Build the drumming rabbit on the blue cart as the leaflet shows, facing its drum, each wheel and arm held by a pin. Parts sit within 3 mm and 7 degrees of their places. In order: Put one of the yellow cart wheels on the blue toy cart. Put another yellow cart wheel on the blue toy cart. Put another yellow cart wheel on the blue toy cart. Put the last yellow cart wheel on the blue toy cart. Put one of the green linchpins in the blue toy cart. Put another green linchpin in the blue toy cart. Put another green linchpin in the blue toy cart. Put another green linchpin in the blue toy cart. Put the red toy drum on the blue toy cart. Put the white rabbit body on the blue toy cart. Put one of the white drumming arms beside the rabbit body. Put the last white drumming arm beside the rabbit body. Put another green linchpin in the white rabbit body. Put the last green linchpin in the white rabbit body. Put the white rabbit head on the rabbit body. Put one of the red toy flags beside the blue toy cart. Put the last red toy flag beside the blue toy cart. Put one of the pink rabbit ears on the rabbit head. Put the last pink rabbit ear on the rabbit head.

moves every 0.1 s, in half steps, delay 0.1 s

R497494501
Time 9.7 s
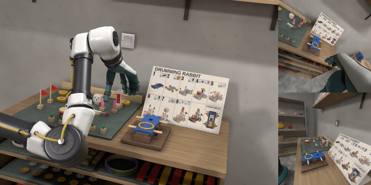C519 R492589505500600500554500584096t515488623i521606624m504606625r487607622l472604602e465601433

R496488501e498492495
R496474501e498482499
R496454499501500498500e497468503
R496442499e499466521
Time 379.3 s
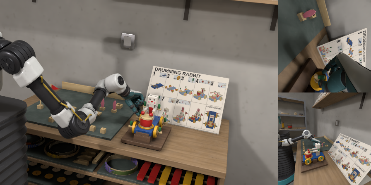C519 R515651621555582484528500596008t515530625i515562625m506544575r490540566l479539559e450636538

R493494489
R494494492
R496496494
hold
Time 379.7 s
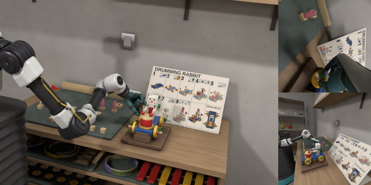C519 R514651620555582484528500596008t515530625i515562625m506544575r490540566l479539559e450636536

hold
hold
hold
R498474499
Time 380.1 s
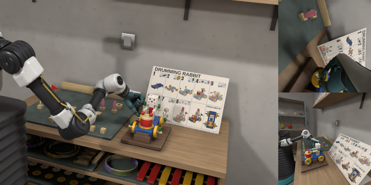C519 R514651620555582484528500596008t515530625i515562625m506544575r490540566l479539559e450636536

R497450501
R499416502
R500404500501500503500
R507402498504500514500
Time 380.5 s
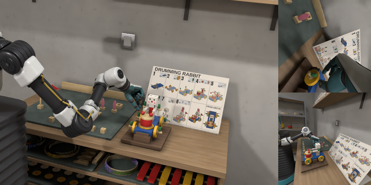C519 R515638620555582485528499596008t515530625i515562625m506544575r490540566l479539559e455631538

R515418495507500528500
R522434493510500538500
R524448494512500543500
R522456493512500543500
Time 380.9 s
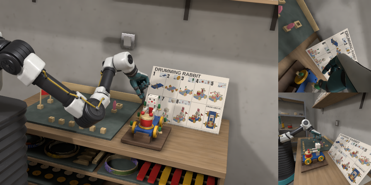C519 R518626619535593489528500596008t515530625i515562625m506544575r490540566l479539559e467618537

R522456493513500541500
R522458493515500541500
R522462493515498541500
R524468494512498543500
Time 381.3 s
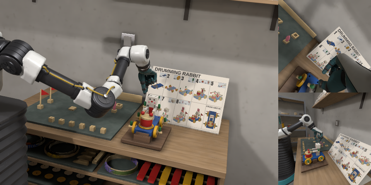C519 R521619618508600498528500596008t515530625i515562625m506544575r490540566l479539559e475606535

R524474494512500543500
R521480495513500541500
R522486493512500538500
R517490493511500534500
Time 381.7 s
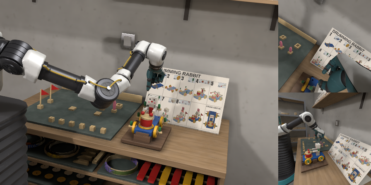C519 R526615618480598506528500596008t515530625i515562625m506544575r490540566l479539559e477599539

R512494496508500526500
R506496496505500515500
hold
hold
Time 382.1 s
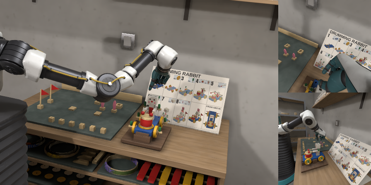C519 R527615617468594510528499596008t515530625i515562625m506544575r490540566l479539559e477596543

hold
R496496499
B500497500
B500489500
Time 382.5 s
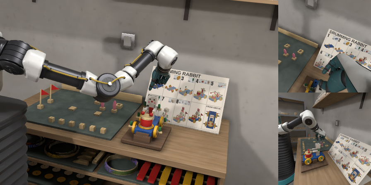C519 R527614617468594510528499596008t515530625i515562625m506544575r490540566l479539559e478596543

B499478500
B499469500
B499463499
B499463499
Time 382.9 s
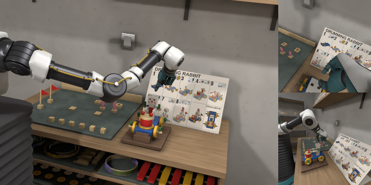C519 R539615613468594510528499596008t515530625i515562625m506544575r490540566l479539559e489596539

B499466500
B499476500
B500487500
hold
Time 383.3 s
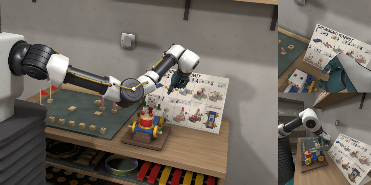C519 R550615610468594510528499596008t515530625i515562625m506544575r490540566l479539559e499596535

hold
hold
hold
hold
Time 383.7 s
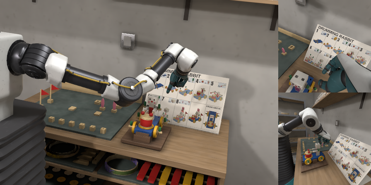C519 R548614610468594510528499596008t515530625i515562625m506544575r490540566l479539559e499596536

hold
hold
hold
R494518498
